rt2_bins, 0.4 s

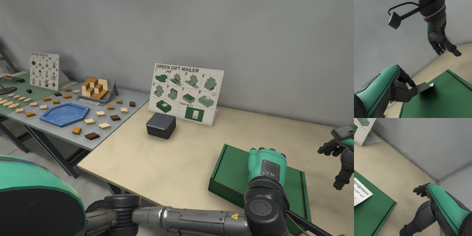R 503 -239 153, 0 0 -100, 100 0 0, 96, tips 15 -12 123, 21 106 124, 4 106 125, -13 107 121, -28 104 102. L 425 -76 152, 58 -4 -82, -81 6 -58, 0, tips 15 -42 124, 16 -53 125, 6 -45 64, -10 -42 58, -22 -41 52. Base. Head 26 33. Camera 113 39 513, 71 37 -61, 44 -90 -3

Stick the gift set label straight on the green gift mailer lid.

0 126 130 129 127 131 149 0 128 128 128 128 128 128 128 128 128 128 128 128 128 128 128 126 127 128 128 128 136 254 129 128 128 128 128 128 128 128 128 128 128 128 128 128 128 128 128 128 128 128
